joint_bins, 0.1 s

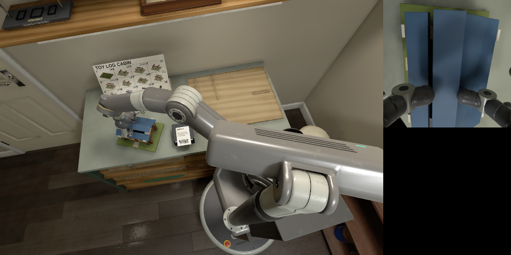R joints -42 53 14 67 -42 72 70, 540 511 139, 12 -7 -99, 87 -47 14, 27, tips 0 -28 159, 30 94 177, 0 23 160, -30 94 176. Torso joints 783. Base. Camera -70 266 1137, 45 -6 -89, -27 -96 -7

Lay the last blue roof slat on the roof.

128 128 128 128 128 128 128 43 128 124 130 128 128 128 128 133 130 128 128 128 128 128 128 128
